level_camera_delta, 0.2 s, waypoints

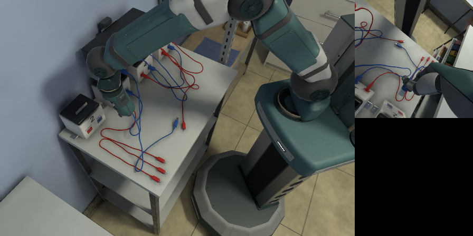R -167 668 488, -45 82 35, 68 57 -46, 0, tips 48 55 113, 20 45 119, 6 40 64. Base. Camera 841, 4 82 56, 100 -5 0

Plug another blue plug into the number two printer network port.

R483550496t487500503i500499500m500500500
